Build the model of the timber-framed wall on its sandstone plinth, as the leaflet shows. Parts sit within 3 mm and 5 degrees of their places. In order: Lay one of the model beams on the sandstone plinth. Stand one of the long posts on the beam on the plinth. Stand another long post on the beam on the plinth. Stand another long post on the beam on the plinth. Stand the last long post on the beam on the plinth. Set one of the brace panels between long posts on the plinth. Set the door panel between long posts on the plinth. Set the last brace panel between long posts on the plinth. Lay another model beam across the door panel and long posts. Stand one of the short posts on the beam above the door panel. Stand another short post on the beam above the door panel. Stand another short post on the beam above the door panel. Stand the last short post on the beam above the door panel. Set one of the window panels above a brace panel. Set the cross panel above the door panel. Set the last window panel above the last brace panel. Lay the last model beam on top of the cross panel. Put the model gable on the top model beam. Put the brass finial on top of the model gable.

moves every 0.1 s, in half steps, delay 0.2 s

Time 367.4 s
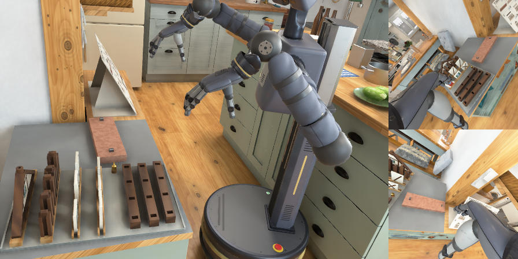C529 R485595556500600500400500509096t515488623i521606624m504606625r487607622l472604602e523559633 L521598452500600500600500491096t515512623i521394624m504394625r487393622l472396602e599604432

hold
R500494500 L500494500
R500480500e500482500 L500480500e498482499
R500464500e500464500 L500464500e500464500
R502456501e500456500 L502456501e502456501
R502460501e499460502 L502460501e502460501
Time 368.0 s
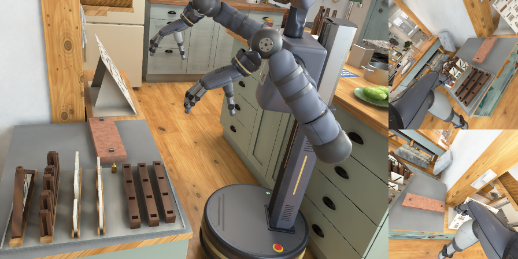C529 R485592555500600500400500508096t515488623i521606624m504606625r487607622l472604602e523558633 L520595452500600500600500491096t515512623i521394624m504394625r487393622l472396602e598603432

R500474500e499470502 L500474500e504470502
L500490500
R499500502
hold
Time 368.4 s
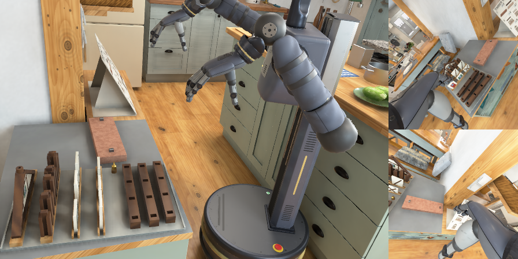C529 R485585555500600500400500508096t515488623i521606624m504606625r487607622l472604602e523549633 L521588452500600500600500492096t515512623i521394624m504394625r487393622l472396602e599595432

hold
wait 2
Li501500500r500505501
Lm501500500r500528499l501515506
Li502500500m502500500r501560478l505546502
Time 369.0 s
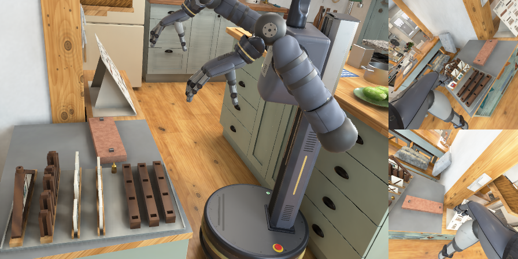C529 R485585556500600500400500509096t515488623i521606624m504606625r487607622l472604602e523549633 L521588452500600500600500492096t515512623i521394624m504394625r487393622l472396602e599595432

Lr502557452l507562477
Lr505531448l505545454
Ll503516459
Ll501501482
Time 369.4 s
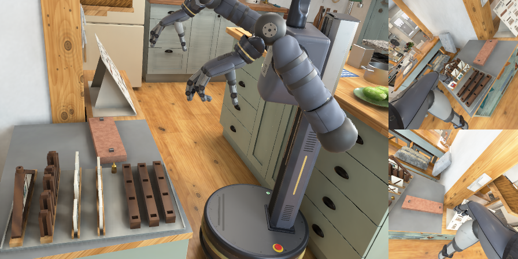C529 R485585556500600500400500509096t515488623i521606624m504606625r487607622l472604602e523549633 L521588452500600500600500492096t515512623i523395624m506394625r489454598l475445602e599595432

Ll501499494
R504504505 Lt500494501i500510501m500507500
R511516513499500497500 Lt500488501i500515501m500512500
R521534528500502496500 Lt500488501i501513500m500512500l500500499
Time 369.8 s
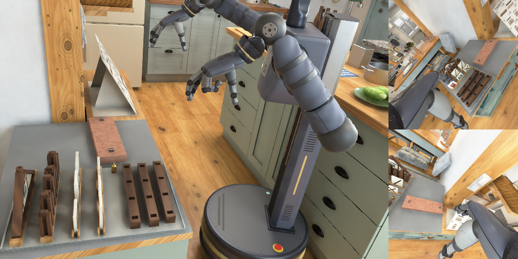C529 R485585556500600500400500509096t515488623i521606624m504606625r487607622l472604602e523549633 L521588452500600500600500492096t515512623i523394624m506394625r490460566l479462562e599595432

R533552543498504495500 Lt500487500i501511500m500512500
R542566553498504492500 Lt500488500i500512500m500512500
R546574557499504490500 Lt500487500i500512500m500512500
R547576560499504490500 Lt500488500i500512500m500512500
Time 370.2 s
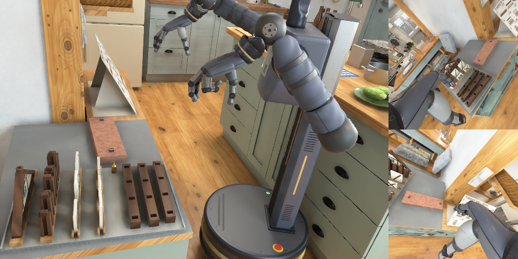C529 R490592561503600499401503510096t515488623i521606624m504606625r487607622l472604602e523552639 L521588452500600500600500491073t515498624i524412625m506408625r490460566l479461560e599595432

R547578560499504490500 Lt500489500i500505500m500512500
R547580560500504488500 Lt500492500i500505500m500505500
R545582559500504488500 Lt500498500m500504500
R542582560499506490500 Li500501500
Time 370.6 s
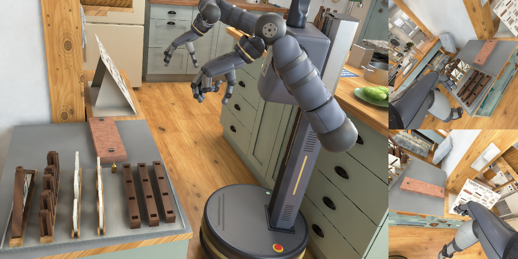C529 R500608573509600498401509513096t515488623i521606624m504606625r487607622l472604602e524561653 L521588452500600500600500491043t515483624i524426625m506424625r490460566l479461560e599595432

R542584560499506490500 Lt501490498i499505499m500507498r500500498l500500498
R543584558499504490500 Lt500498500i500502500m500501500r499500500l501500500
R542584557500504491500 Li500499500
R540586556500504491500 Lr500500501l500500501
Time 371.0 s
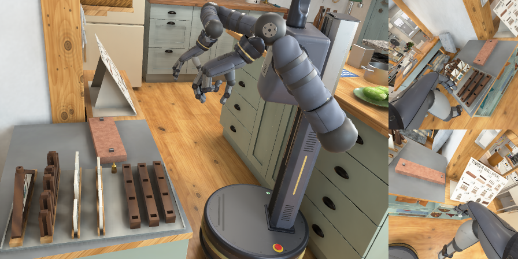C529 R510626586516599496403517516096t515488623i521606624m504606625r487607622l472604602e528571665 L521588452500600500600500491034t515478624i524429625m506429625r490460566l478461559e599595432

R538588555499504490500
R538588555499504490500
R537586557499504490500
R537586557499504490500
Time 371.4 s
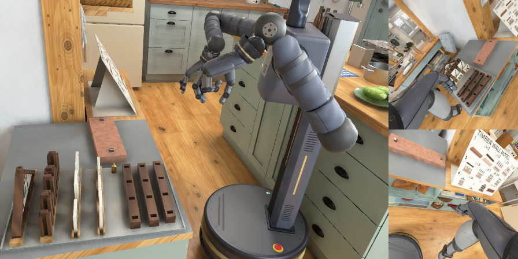C529 R519645598523597495405524519096t515488623i521606624m504606625r487607622l472604602e535582676 L521588452500600500600500491034t515478624i524428625m506429625r490460566l479461560e599595432

R538588555499504490500
R538590555500506491500
R537590552500506491500
R538590551499504490500
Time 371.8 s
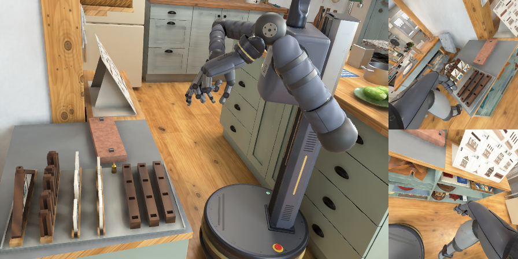C529 R528666611531595493408532522096t515488623i521606624m504606625r487607622l472604602e549594688 L521588452500600500600500491034t515478624i524428625m506429625r490460566l478461560e599595432

R539590549499504490500
R543590546498504492500
R542592544498504492500e532522513
R543594542499506490500
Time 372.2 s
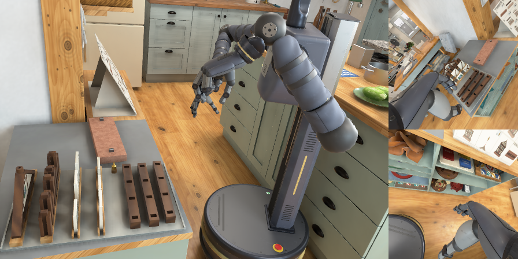C529 R536683621537593491411538524096t515488623i521606624m504606625r487607622l472604602e556599693 L521588452500600500600500491034t515478624i524428625m506429625r490460566l478461560e599595432

R542592539500506491500
R545592538500506491500
R546594537499504490500
R546596532498504492500
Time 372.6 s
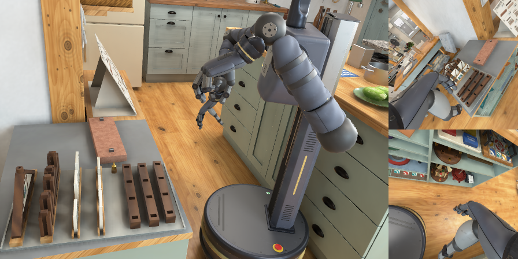C529 R545703629543590488415544527096t515488623i521606624m504606625r487607622l472604602e563604694 L521588452500600500600500491034t515478624i524428625m506429625r490460566l478461560e599595432

R547594530498504492500
R549594527499506490500
R548594524500506491500
R549596522499504493500
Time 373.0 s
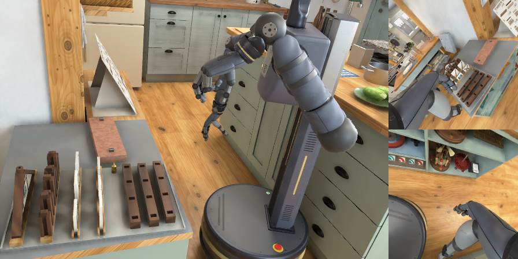C529 R555723637549586486419551529096t515488623i521606624m504606625r487607622l472604602e566613693 L521588452500600500600500491034t515478624i524428625m506429625r490460566l478461560e599595432

R550596521498504492500
R549596518499504490500e520560468
R550596516500504491500e521562461
R553596515500506491500e517562452
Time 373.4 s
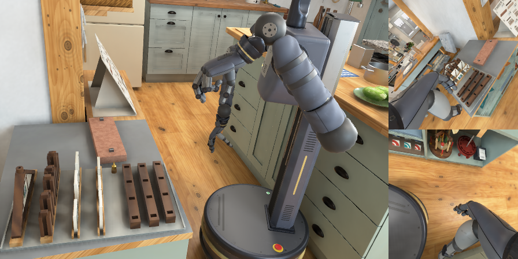C529 R566744641554582483424557531096t515488623i521606624m504606625r487607622l472604602e568624687 L521588452500600500600500491034t515478624i524428625m506429625r490460566l478461560e599595432

R552594513499506493500e515562444
R551594512499504493500e517564436
R548590513500504491500e525566429
R543580512499504493500e529560427
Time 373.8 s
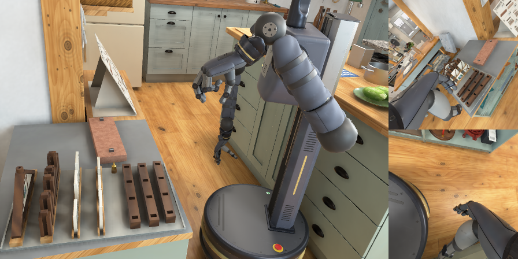C529 R578764644559578480429562533096t515488623i521606624m504606625r487607622l472604602e572637677 L521588452500600500600500491034t515478624i524428625m506429625r490460566l478461560e599595432

R534560509500502496500e525548434
R518540508501500498500e516532450
R506520506e508516473
Re503506490
